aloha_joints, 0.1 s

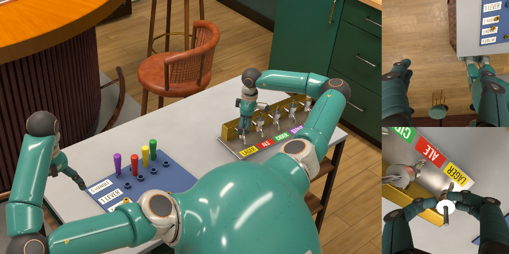R joints 98 88 -78 102 -82 80 80, 496 -363 86, 1 0 -100, -72 70 -1, 23, tips 0 -23 130, 12 10 128, -12 25 132. L joints 133 124 -75 123 -58 115 -56, 276 421 307, -1 -1 -100, 0 -100 1, 126, tips 0 75 145, 12 -74 147, -12 -74 147. Torso joints 415. Base. Camera -745 634 1335, 67 -41 -62, -50 -87 4
[2.327, 2.169, -1.307, 2.140, -1.013, 2.015, -0.978, 1.00, 0.000, 0.075, 0.145, 0.012, -0.074, 0.147, -0.012, -0.074, 0.147, 1.706, 1.535, -1.367, 1.774, -1.433, 1.393, 1.398, 0.18, 0.000, -0.023, 0.130, 0.012, 0.010, 0.128, -0.012, 0.025, 0.132, 0.415, 0.000, 0.000, 0.000]

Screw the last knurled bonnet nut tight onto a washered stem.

[2.327, 2.169, -1.307, 2.140, -1.013, 2.015, -0.977, 1.00, 0.000, 0.075, 0.145, 0.012, -0.074, 0.147, -0.012, -0.074, 0.147, 1.706, 1.534, -1.367, 1.774, -1.434, 1.394, 1.399, 0.31, 0.000, -0.028, 0.130, 0.012, 0.029, 0.130, -0.012, 0.028, 0.131, 0.415, 0.000, 0.000, 0.000]
